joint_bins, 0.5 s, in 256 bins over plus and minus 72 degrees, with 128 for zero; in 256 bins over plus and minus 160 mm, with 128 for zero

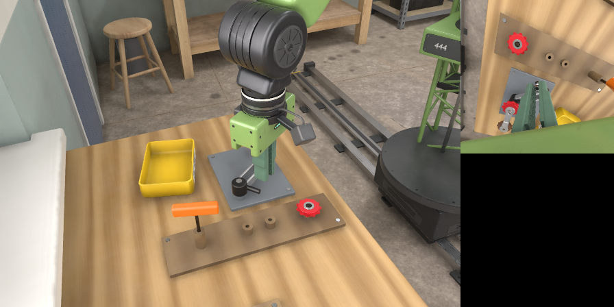R joints -3 50 79 0 51 -101, 1004 50 74, 0 0 -100, 97 25 0, 9. Torso joints 520. Camera 1354 425 517, -48 -64 -60, -77 64 -7

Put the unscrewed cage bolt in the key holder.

124 134 121 128 129 161 0 128
